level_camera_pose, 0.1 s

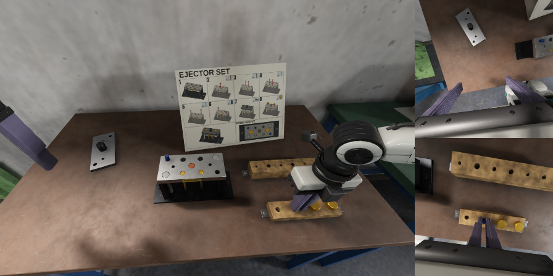R 256 466 197, 0 100 0, 100 0 7, 11. L -374 257 193, 0 100 0, 100 0 0, 128. Base. Camera 507, 0 71 71, 100 0 0
R564617299500600500600500507011 L407564298500600500600500500128 B500500500

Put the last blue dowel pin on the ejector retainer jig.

R564616299500600500600500507000
